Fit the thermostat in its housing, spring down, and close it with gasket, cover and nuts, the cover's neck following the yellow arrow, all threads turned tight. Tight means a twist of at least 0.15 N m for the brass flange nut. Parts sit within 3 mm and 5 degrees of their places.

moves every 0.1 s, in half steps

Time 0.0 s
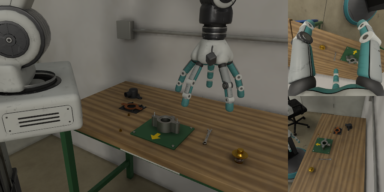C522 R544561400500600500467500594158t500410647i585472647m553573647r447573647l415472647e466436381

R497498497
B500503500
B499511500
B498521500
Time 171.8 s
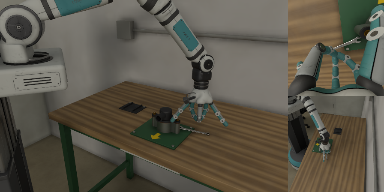C522 R558622474499600493518507598000t500494633i608465633m506506635r493506634l392465634e488488457

R521498497504500501500t500490499i503499498m503507498r497507499l497499497
R537500497t500485500i505498496m507512498r494511499l496499496
R545504496504500501500t500487500r494510500
R541520498504500501500
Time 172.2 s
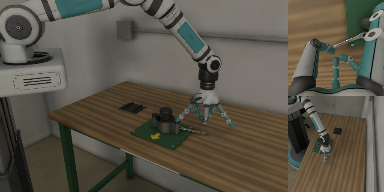C522 R564622474498600495518505598017t500483633i612463630m510513632r490513632l391465633e491494456

R531534497504498501500t500497500i501500499
R515542497
R504540498504500498500
R498532499506500499500
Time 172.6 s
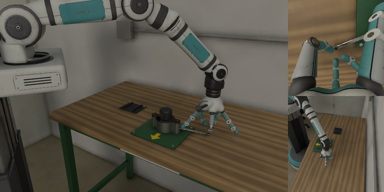C522 R570631474497600499517502599028t500478633i611464631m513517633r487517633l391465633e494505455

R500520497
hold
hold
hold
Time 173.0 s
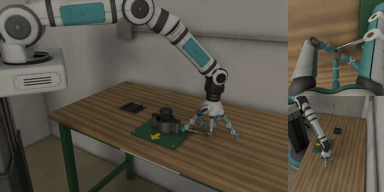C522 R570634474497600500517500599028t500478633i611464631m513518633r487517633l391465633e494507454

hold
hold
R497508500
R499516502
R499518502
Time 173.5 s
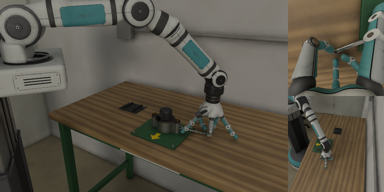C522 R570636474497600500517500599028t500478633i611464631m513518633r487517633l391465633e494509455

R500514500
R498512499
R498508499
Rl498499498
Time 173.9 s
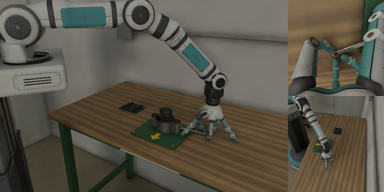C522 R570639474497600500517500599028t500478633i611464631m513518633r487517633l391465632e494512455

Rl497499498
Rl497499497
Ri502500498
R498500499t500502500m499499500r501499500l497499497
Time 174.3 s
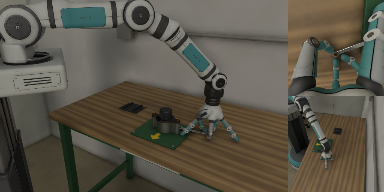C522 R570639474497600500517501599028t500478633i611464630m513518633r487517633l388464630e494512455

Rt500505500m497496500r503496500l499499499
hold
R498500499501500498500t500505500m497496500r503496500
Rt500505500m497496500r503496500
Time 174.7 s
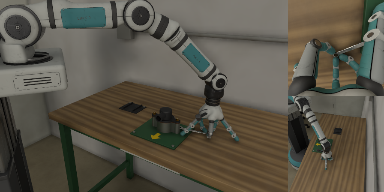C522 R570639474497600500517500599018t500483633i612464630m510514633r489514633l387463629e494512455

Rt500505500m497496500r503496500
Rt500500499m500500499r503496500
Rt500501499m499499499r501499499
Rt500503498i499500500m498497498r502498498l502501502
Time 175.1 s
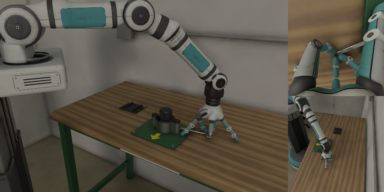C522 R570639474497600500517500599013t500485633i612464630m509513633r492511633l387463629e494512455

Rt500505497i496501503m498496498r502498497l505502505
Ri494502505l506502505
Ri494502506l506502505
R498500499t500503498i494502505r501498498l506502505
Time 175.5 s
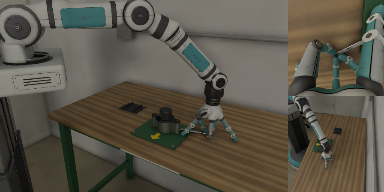C522 R570639474496600500517500599012t500486632i609464633m508512633r492511632l391464633e494512455

Ri494502505l506502505
hold
hold
R500494497l506502505
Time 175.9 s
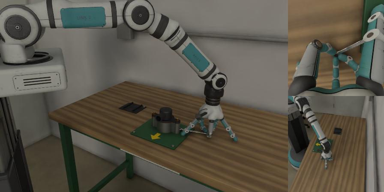C522 R570639474497600500517501599012t500486632i609464633m508512633r492511632l392465634e494512455

R503488497
R512488492
R524492486i496501503m498497497r500499500
R532496480
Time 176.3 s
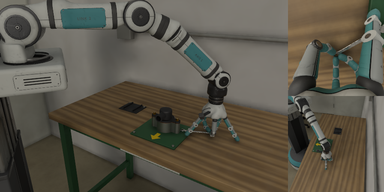C522 R574637473497600500517500599012t500486632i603466637m509512633r492511632l398466638e495513454

R535496477501502498500
R531494479501508498500i498501501
R523496482501518498500
R517498483498528499500i497501502
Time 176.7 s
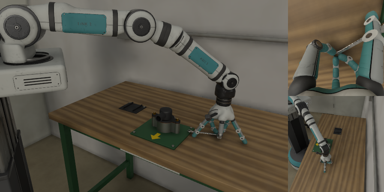C522 R579637469498600501523499597012t500486632i601467639m509512633r492511632l398466638e495520451

R515496482498534499500i496501503
R513496482500536500500
R511496481501538498500
R508498481501538498500i501500499m497496496
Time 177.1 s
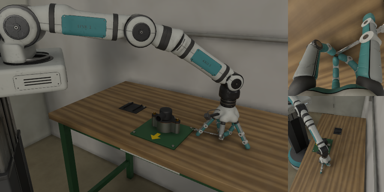C522 R583636465499600501551499586012t500486632i597468642m509512633r492511632l398466638e496524449

R505498481498538499500
R501498480498538499500
R501498480500536500500i499500501
R500496479500536500500i497501502
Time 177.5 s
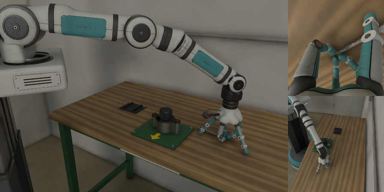C522 R584637461499600501573500568012t500486632i599468641m508512633r492511632l398467638e496524447

R500498479500536500500i498501501r500499501
R500498479500538500500i501500499
R496502476500538500500i500500499
R493502474500536500500i498500501
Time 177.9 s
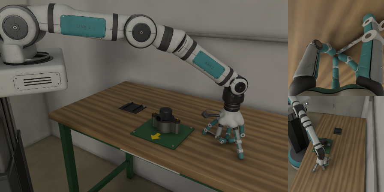C522 R584637456500600501589500545012t500487632i597469641m508512633r491510633l398467638e496524445

R493502474498532499500
R494504479498522499500i497501502r501499499
R493502486500512500500
Ri497501502
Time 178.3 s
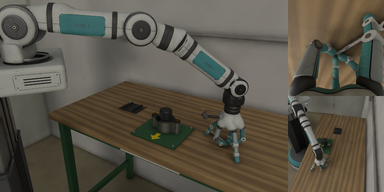C522 R583638452500600501595500531012t500487632i597468641m508512632r491510633l398467638e497522443

hold
R498500499498500499500
Rt500502499i498501501m497496496r502500499
R497500497
hold
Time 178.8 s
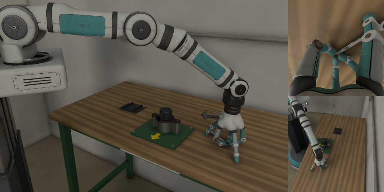C522 R583638452500600501595500531012t500486632i598468641m508512632r491510633l398467638e497522443

R498500499i496501502
hold
Ri497501502m498497497r501500500l499500499
Rt500501500i499500501m499499499l500501500
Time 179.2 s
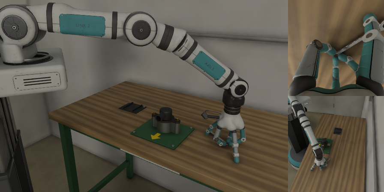C522 R583638452500600501595500531012t500486632i598468640m509512632r491511633l398467638e497522443

Rt500499500i501500500m500501500r500501500l500501500
Ri500501500l499500499
Rt500499500i499500500m500501500r499501500
Rt500498500i499500500m501501500r499501500
Rt500496500m502503500r497503500l498499499
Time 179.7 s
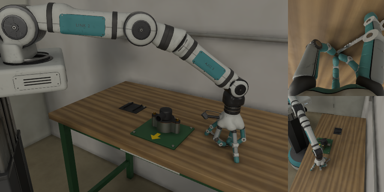C522 R583638452500600500595500531014t500485632i599468640m509513633r491512633l400467639e497522443

Rt500496500i499500501m503503500r497504500
Rt500497500l498499498
Ri498501501
R498500499i498501501
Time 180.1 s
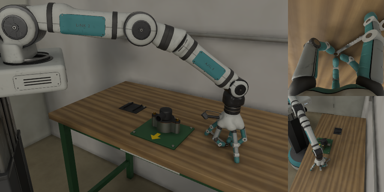C522 R583638452500600500595500531023t500481632i599468640m512516633r488515633l398466638e497522443

Rl501501501
Ri498501502
hold
R498496499i497501502l503501502
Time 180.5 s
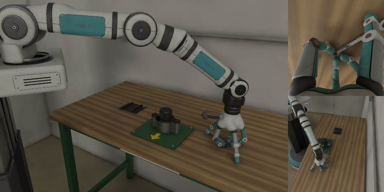C522 R583638452500600500595500531023t500481632i599468640m512516633r488516633l398466638e497522442

R497492500l501501501
R496490502i498501501
R494492510i498501501
R489494525i506498496l495498496
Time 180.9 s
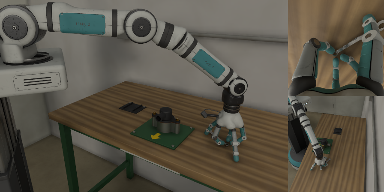C522 R583637453500600500595500531023t500481632i597469641m512516633r488516633l399467639e497520443

R486496538i511496492l492497494
R484496544t500499500i512496491l492497493
R486498535500498500500i510496492l494498494
R489496525i507498494
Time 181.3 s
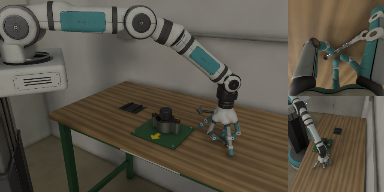C522 R580636462500600500595500532024t500480632i610464632m512516633r488516633l393465634e496517447

hold
Ri502499498
R498498499
hold
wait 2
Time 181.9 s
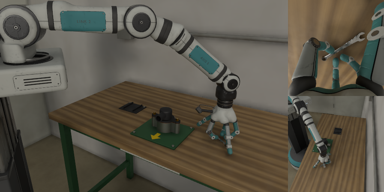C522 R580636463500600500595500532024t500480632i613463629m512516633r488516633l393465634e496517448

R498500499
R498504499
R496508499
R496508499
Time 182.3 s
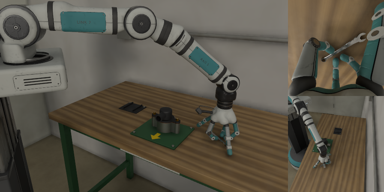C522 R580637463500600500595500532024t500480632i613463629m512516633r488516633l393465634e496518448

R496508499
R498506499
R498504499
R498504499
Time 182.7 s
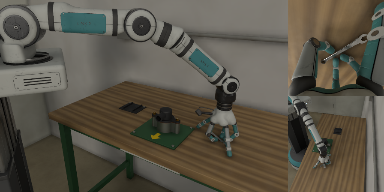C522 R580639463500600500595500532024t500480632i613463629m512516633r488516633l393465634e496519448

R498506499l495499496
Rl495499495
R497498497l495499495
Rt500500501m500501501r501501501l495498495
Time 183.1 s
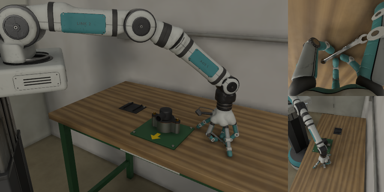C522 R580639463500600500595500532023t500480632i613463629m512515632r488515632l391465632e496520448

R498498499m500501501r501501501l496498496
hold
Rr500502500
Rm500501500
Rt500504500m498497500r502497500l499500499
R498500499t500505500m497496500
